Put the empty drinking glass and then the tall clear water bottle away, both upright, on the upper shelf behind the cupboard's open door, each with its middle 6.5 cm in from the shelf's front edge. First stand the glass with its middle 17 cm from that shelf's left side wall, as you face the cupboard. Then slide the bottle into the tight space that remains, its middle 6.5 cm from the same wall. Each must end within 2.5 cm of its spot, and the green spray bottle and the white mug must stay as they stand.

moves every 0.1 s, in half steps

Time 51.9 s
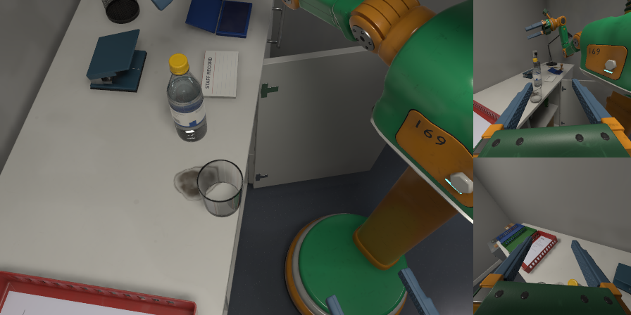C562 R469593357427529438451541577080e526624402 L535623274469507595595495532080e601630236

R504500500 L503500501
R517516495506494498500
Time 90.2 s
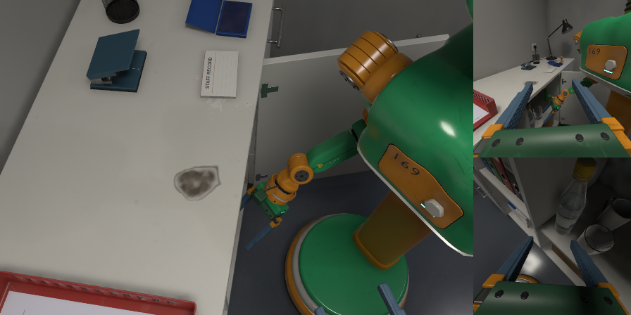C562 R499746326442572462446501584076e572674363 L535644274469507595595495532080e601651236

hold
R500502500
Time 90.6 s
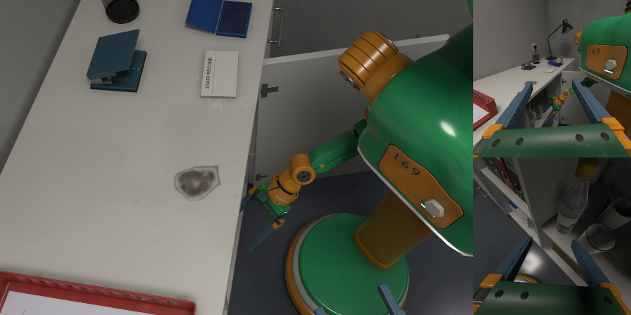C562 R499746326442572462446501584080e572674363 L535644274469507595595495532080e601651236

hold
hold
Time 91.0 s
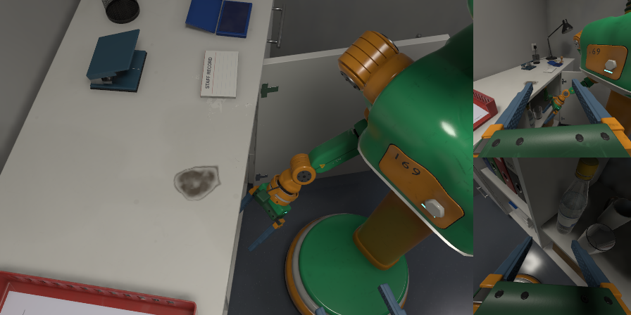C562 R499746326442572462446501584080e572674363 L535644274469507595595495532080e601651236

hold
hold
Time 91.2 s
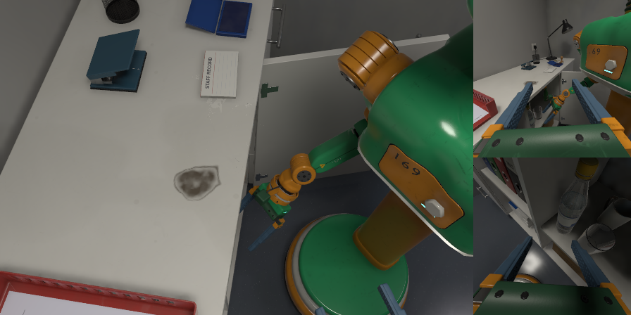C562 R499746326442572461446501584080e572674363 L535644274469507595595495532080e601651236

hold
hold
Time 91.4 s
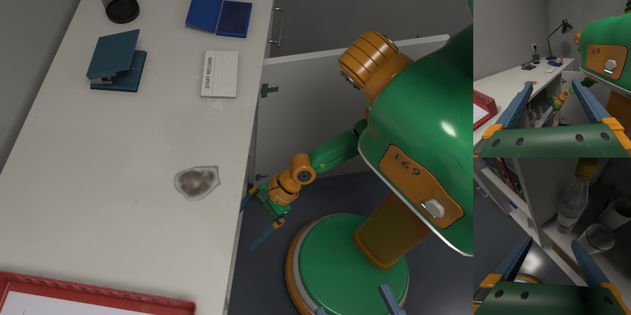C562 R499746326442572462446501584080e572674363 L535644274469507595595495532080e601651236

done
